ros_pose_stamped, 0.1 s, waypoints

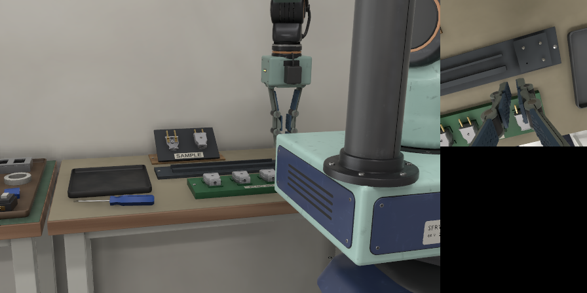R 505 -12 928, 1 -1 -100, -2 -100 1, 13. Base. Camera -486 393 1179, 94 -24 -25, -25 -97 1
pose: {position: {x: 0.5046, y: -0.0120, z: 0.9279}, orientation: {x: 1.000, y: -0.010, z: 0.003, w: 0.004}}
gripper: {position: 0.0126}
base: {forward: 0.0000, left: 0.0000, turn_left: 0.000}

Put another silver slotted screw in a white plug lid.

pose: {position: {x: 0.5318, y: -0.0711, z: 0.9108}, orientation: {x: 1.000, y: -0.016, z: 0.002, w: 0.004}}
base: {forward: -0.0003, left: -0.0003, turn_left: 0.000}
